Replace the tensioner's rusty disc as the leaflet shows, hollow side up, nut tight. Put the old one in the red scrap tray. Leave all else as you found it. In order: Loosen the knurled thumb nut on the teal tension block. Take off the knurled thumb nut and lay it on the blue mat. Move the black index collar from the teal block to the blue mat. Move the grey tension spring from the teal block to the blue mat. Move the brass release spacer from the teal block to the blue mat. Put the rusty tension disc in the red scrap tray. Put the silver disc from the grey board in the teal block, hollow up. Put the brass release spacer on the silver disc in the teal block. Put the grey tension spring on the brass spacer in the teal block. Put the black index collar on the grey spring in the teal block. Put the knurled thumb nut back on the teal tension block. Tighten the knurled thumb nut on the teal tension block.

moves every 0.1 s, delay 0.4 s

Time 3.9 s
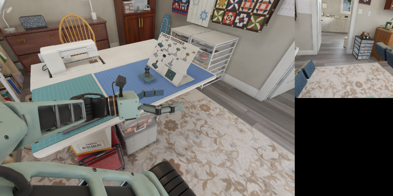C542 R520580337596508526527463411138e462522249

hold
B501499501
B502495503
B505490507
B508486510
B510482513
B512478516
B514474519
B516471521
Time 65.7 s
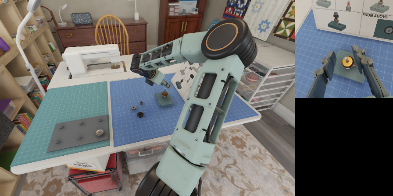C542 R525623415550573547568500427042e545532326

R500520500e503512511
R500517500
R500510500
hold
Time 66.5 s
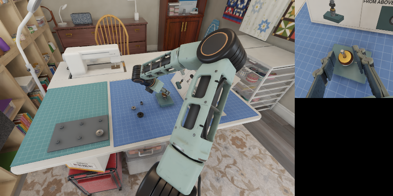C542 R525637415550573547568500427044e546539332

R500500500500500500479
hold
hold
hold
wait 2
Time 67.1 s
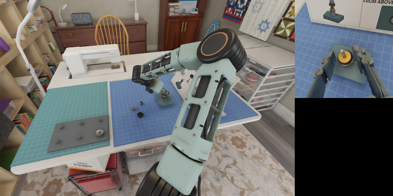C542 R525636415550573547568500427041e546539332

R500500500500500500494
hold
hold
hold
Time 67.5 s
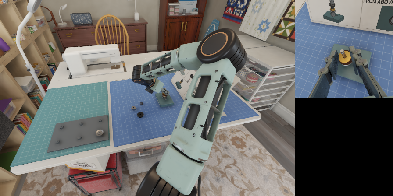C542 R525636415550573547568500427028e546539332

hold
R500494500
R500487500
R499482500
R499480500
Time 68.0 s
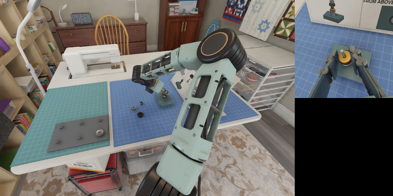C542 R525636415550573547568500427027e546539332

R500479500e500492491
R498480498e501493492
R491486492
R481494485
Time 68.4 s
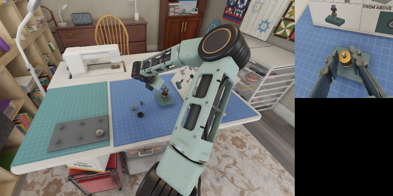C542 R525631415550573547568500427027e545536329

R473505479
R467515474e485501509
R466522472e485506514
R468526474e484509518
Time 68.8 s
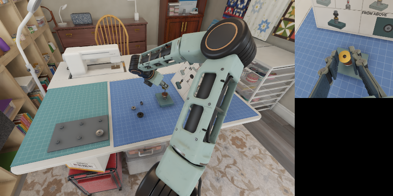C542 R523623413550573547568500427027e545532326

R472532477e484514522
R478537482e485519524
R486536489e489520521
R493531494e494519517
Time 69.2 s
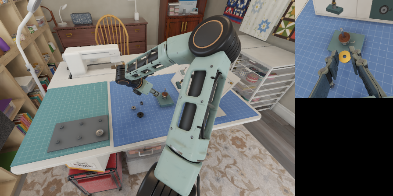C542 R509630401550573547569500427027e538532329

R497522498
R499514500
R500507500
hold
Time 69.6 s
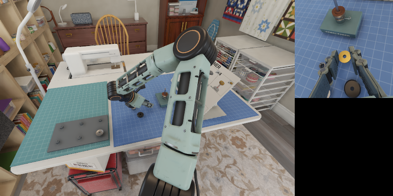C542 R500645394550573547568500427027e532539339

hold
hold
R500500500500500500523
hold
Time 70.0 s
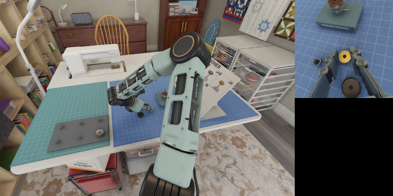C542 R500651394550573547568500427027e530544342

hold
hold
hold
hold
R500497500
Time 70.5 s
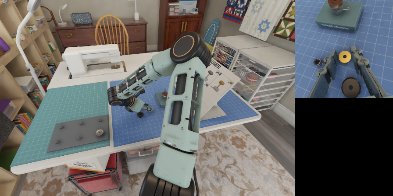C542 R500651394550573547568500427037e530544342

R500492500
R502483501
R506473504e508484485
R513465511e513481480
R522463518e516480476
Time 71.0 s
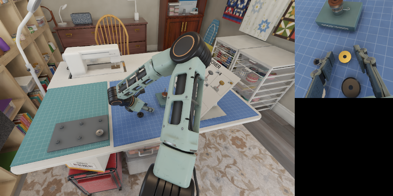C542 R500650394550573547568500427050e530543342

R529465523e517484477
R534468527501500499500e517489480
R534474528e515493485
R532479527e513497489
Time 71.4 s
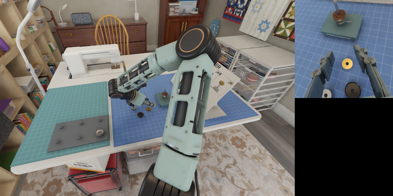C542 R503639397550573547568500427050e534537336

R527487522e511500494
R518498514e507503500
R509504507501500499500e503504502
R503503503
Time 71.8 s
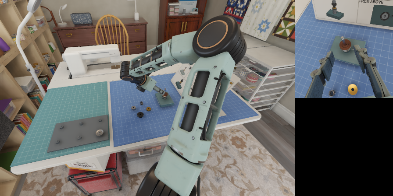C542 R517626408550573547568500427050e541531327

hold
R500500500
hold
R500503500
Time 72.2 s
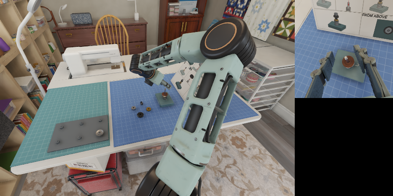C542 R525623415550572547568500427050e545532326

R500508500
R500513500
R500517500
R500520500
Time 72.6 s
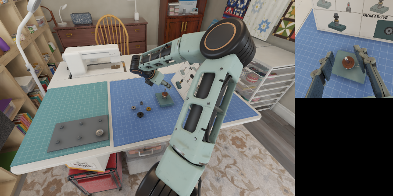C542 R525623415551572547568500427050e544532326

R500520500e503511510
R500518499
R501515499
R500510500
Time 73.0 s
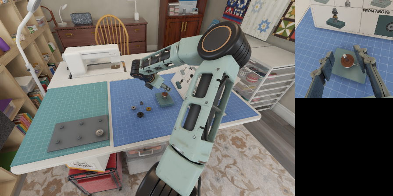C542 R525630415551572547568500427050e544534328

hold
hold
hold
R500500500
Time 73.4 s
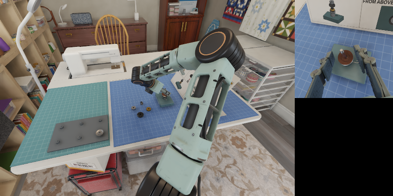C542 R525637415551572547568500427050e545539332

R500500500500500500480
hold
hold
hold
hold
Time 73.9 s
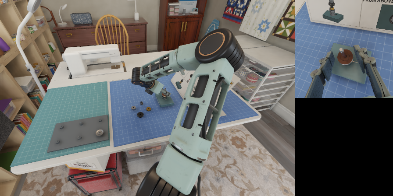C542 R525638415551572547568500427050e545539333

hold
R500500500500500500494
hold
hold
hold
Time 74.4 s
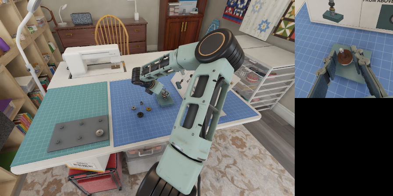C542 R525638415551572547568500427035e545539333

hold
R500493500
R500485500
R500480500e501491491
R500479500e502491490
R500478500e500489489
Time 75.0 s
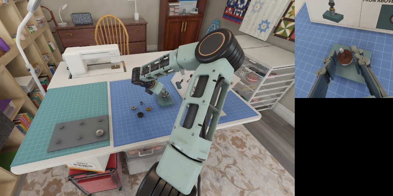C542 R525638415551572547568500427035e545539333

R500477500e499489488
R501473499500498500500e500487485
R500468498500496500500e501483479
R500461497500491500500e503479470
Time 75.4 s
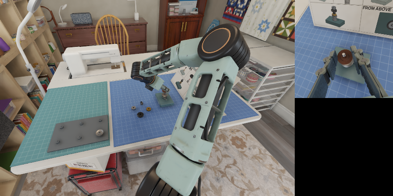C542 R525630415551572547568500427035e545535329

R500457496500487500500e507477460
R501455494500484500500e509479455
R500456494499483499500e511484456
R500456494499482499500e514490459
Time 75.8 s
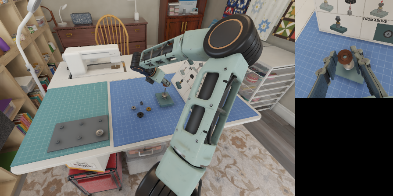C542 R525618415549572549571500429035e545529322

R500457495500483500500e520497464
R500459495500484500500e523504472
R500463496499485500500
R500472497500489500500
